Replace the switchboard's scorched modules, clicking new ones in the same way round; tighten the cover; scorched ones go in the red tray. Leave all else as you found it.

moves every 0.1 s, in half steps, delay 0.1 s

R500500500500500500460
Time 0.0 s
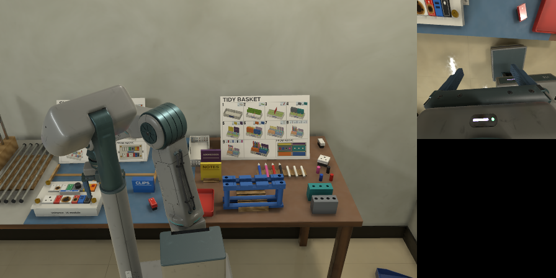C533 R405720499500600500599500512110e467622450

R500490500503500500460
R501476502506500501460
R501446502508502501462
R501414502508502501500
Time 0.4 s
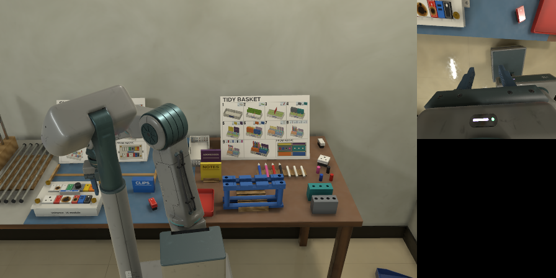C533 R405715499500600503599500511032e468621447

R501384502508502501500
R501364502508504501500
R501356502508506501500
R501354502508506501500
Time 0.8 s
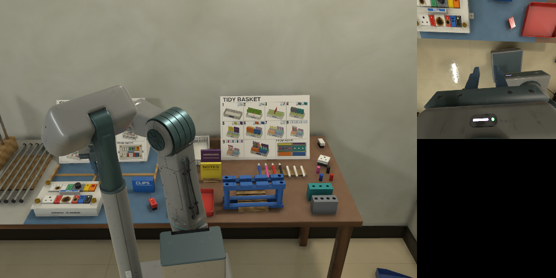C533 R405689500499600509600500509032e473620439

R516360507507506499500
R541370516507506499500
R578402527507508499500
R611444536508508501500
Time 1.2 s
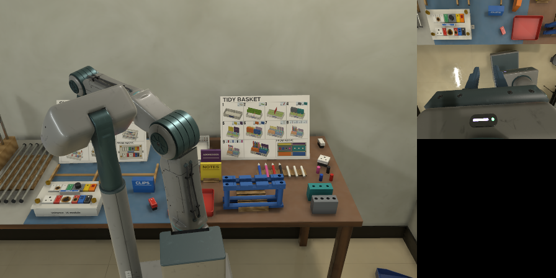C533 R412664502499599514600500505032e476620434

R633478544508508501500
R642494545507506499500
R640498546509506498500
R640500546509504498500
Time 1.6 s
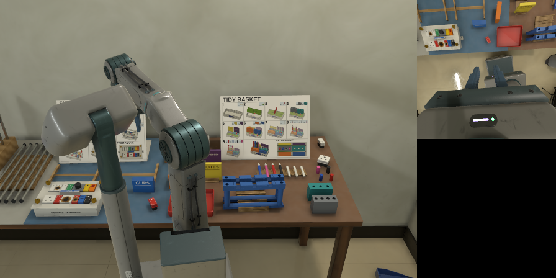C533 R439661511500598520600500500032e482621424

R633500544510504500500
R622500540509504498500
R595500531
R564500522
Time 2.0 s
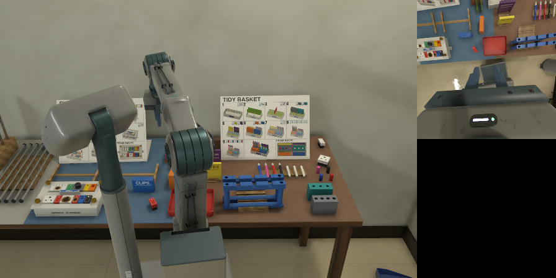C533 R464661519500597525600500498032e484621420

R533500512
R514500504
hold
hold
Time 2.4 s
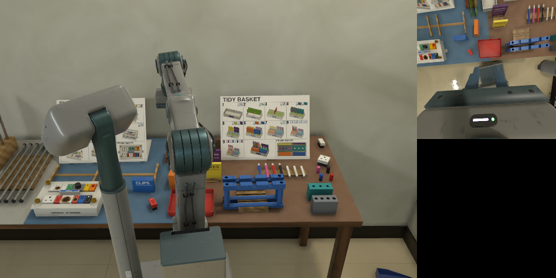C533 R468661520501597525600500498032e484621420

hold
R500504500501500502500
R500516500e504516499
R500532500e503534500
R498548501e501546502
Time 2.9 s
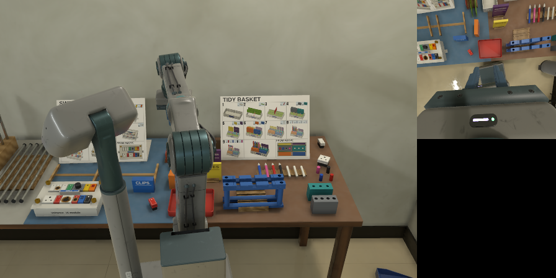C533 R468664520500597526600500498032e485624420

R498554501e500546500
R500554500e502546499
R500550500e502546499
R500544500e500546500
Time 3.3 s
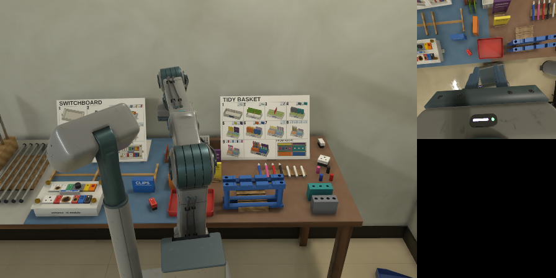C533 R468675520500597526600500498032e485634420

R500544500e500546500
R500544500e500546500
R500544500e500546500
R500536500e498546501
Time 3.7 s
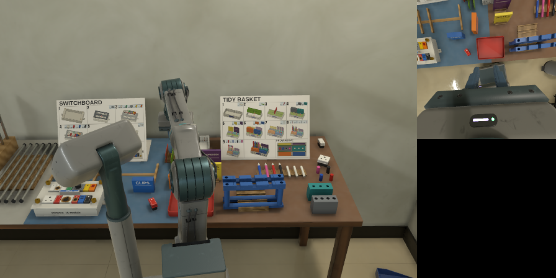C533 R468684520500597526600500498032e485643420

R500520500e498534501
R500506500
hold
hold
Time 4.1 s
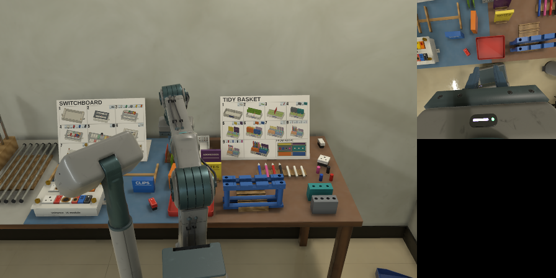C533 R468686520500597526600500498032e485647420

hold
hold
R502500499500524500500
R504498499499552498500
R504498499499586498500
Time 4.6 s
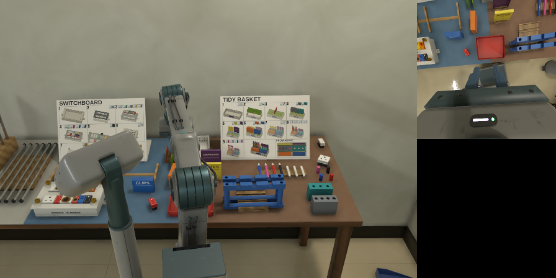C533 R468686520503597526599500488032e484647421

R506496498500608500500
R506496495502620499500
R506496495502622499500
R505498496500622500500
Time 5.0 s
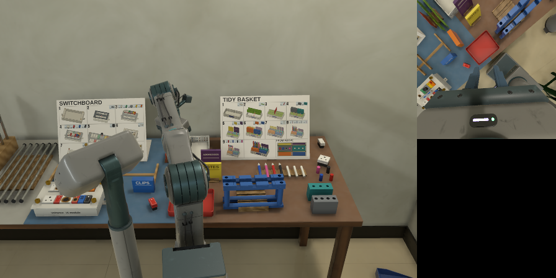C533 R469686519520597517566499425032e479646427

R502496493501622502500
R501496492501624502500
R500496490502624499500
R499498493500622500500
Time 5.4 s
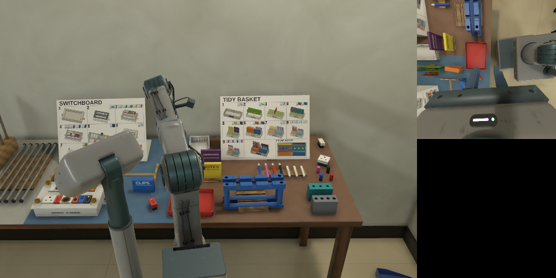C533 R470685518525597497487500401032e477646438

R496498495503618503500
R493500501520598522500
R489500506539574535500
R493496503534542529500
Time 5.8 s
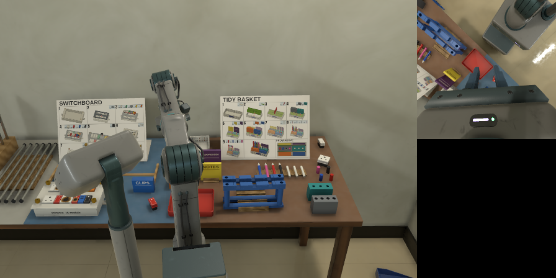C533 R469685518510599489423501436032e478646437

R497498503516516513500
R499502506
hold
hold
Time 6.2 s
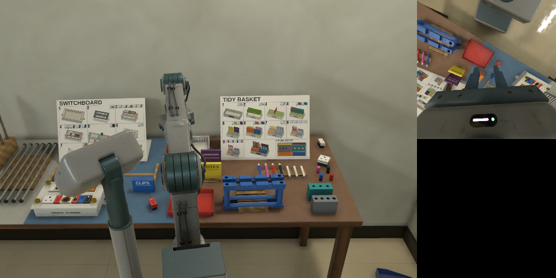C533 R468684518500600500416500446032e478646433

B503500502
B513500507
B528500515
B544501523
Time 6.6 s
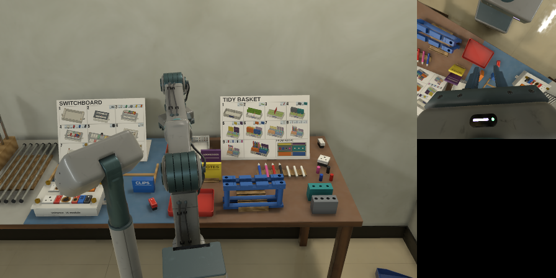C533 R467684521500600500416500445032e477646438

R498502504 B555502529
B562502533
B565502533
B563502531
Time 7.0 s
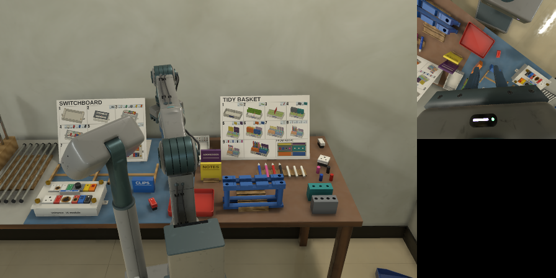C533 R455684541500600500421500439032e472646461

B557502529
B547501524
B534501516
B518500508
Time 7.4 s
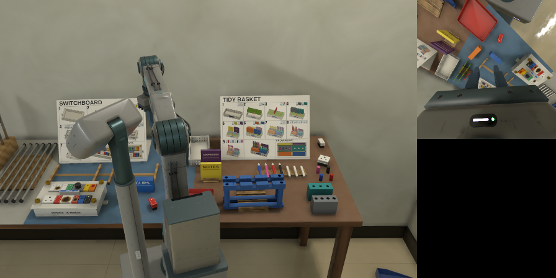C533 R442685561500600500426500433032e466646480

hold
hold
hold
hold
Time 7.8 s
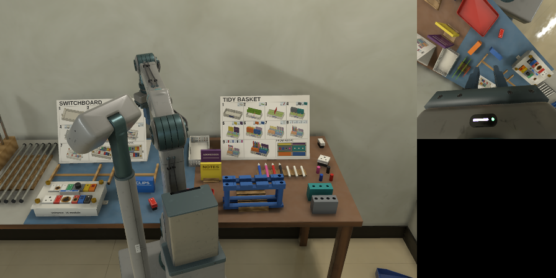C533 R441684563500600500427500432032e466646481

hold
hold
R498500501
R495502504
R486506508498496501500
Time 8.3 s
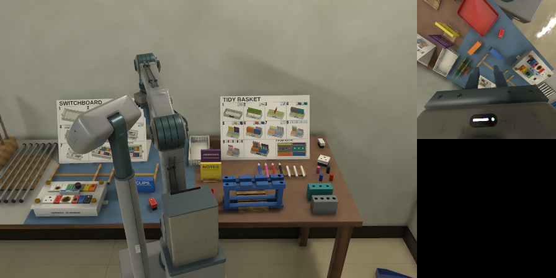C533 R440685563500600500427500432032e465646481

R477510513498494504500
R465516520497492505500
R455520524497492505500
R442526527495490507500
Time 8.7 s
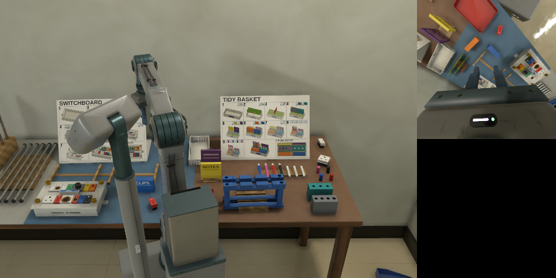C533 R434687567498600498430497429032e464646487

R430530528496488508500
R420536528495486507500
R408542526495486507500e466508553
R394548521495484507500e452512552
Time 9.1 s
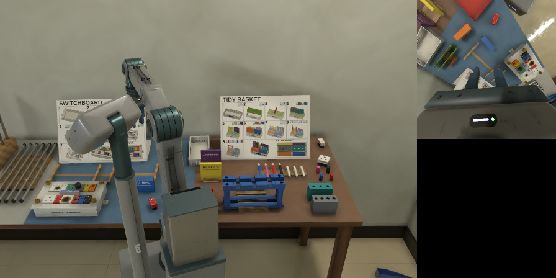C533 R419694572493600494437491423032e460647497

R380556514495484507500e438516550
R368564509495482504500e429520549
R372562498496484501500e426522539
R365564486498482501500e419526530
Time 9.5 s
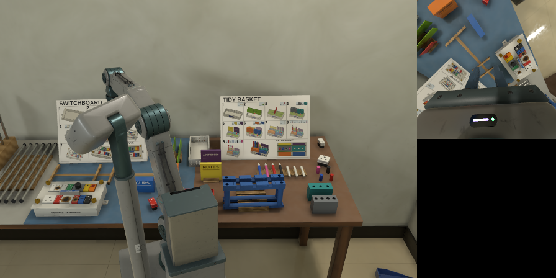C533 R395706574492599489446487417032e447651506

R361572474498482501500e413530519
R362572463500482500500e409534509
R365572454503482497500e408536497
R369572443505480496500e409536486
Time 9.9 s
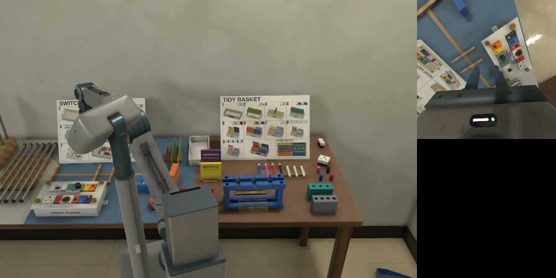C533 R367720568494599488457487411032e429657509

R378570434506480498500e412538474
R385568428506482498500e417538464
R394564426507484499500e425540458
R406560425507484499500e432538454
